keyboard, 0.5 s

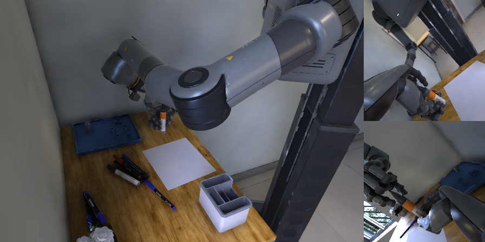R -46 535 771, 16 10 -98, -99 5 -16, 12, tips 16 31 123, 25 59 124, 6 60 124, -14 43 56. L -54 452 749, 8 97 23, -83 19 -52, 21, tips 17 -21 123, 26 -72 125, 6 -45 77, -13 -40 67. Base. Camera 625, 3 56 83, 100 -5 0

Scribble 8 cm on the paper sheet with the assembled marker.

R> d1 r6 s3 i5 q1 j1 x12 L> a7 r36 s19 k1 j1 middle 0 1 -2
